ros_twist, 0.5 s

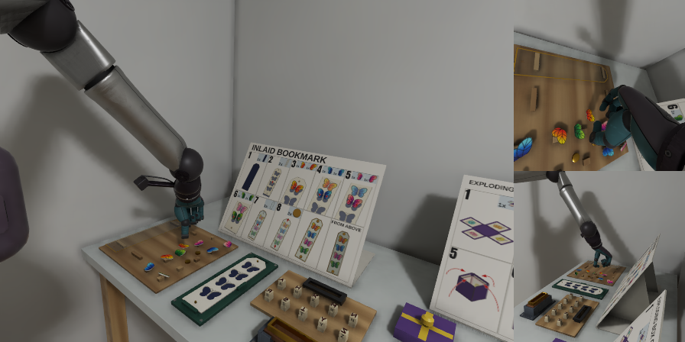R 627 59 40, -9 -10 -99, 86 50 -13, 12, tips 17 28 106, 17 66 108, 6 44 74, -10 40 66, -21 39 60. Base. Camera -6 -306 423, 93 25 -26, 27 -96 4

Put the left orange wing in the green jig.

twist: {linear: {x: 0.002, y: 0.009, z: 0.000}, angular: {x: 0.04, y: -0.10, z: -0.70}}
gripper: {position: 0.010}
thumb: {thumb_x: 0.001, thumb_y: 0.007, thumb_z: 0.001}
index: {index_x: 0.000, index_y: -0.003, index_z: 0.001}
middle: {middle_x: 0.000, middle_y: 0.000, middle_z: 0.000}
ring: {ring_x: 0.000, ring_y: 0.000, ring_z: 0.000}
little: {little_x: 0.000, little_y: 0.000, little_z: 0.000}
cmd_vel: {linear: {x: 0.000, y: 0.000}, angular: {z: 0.000}}
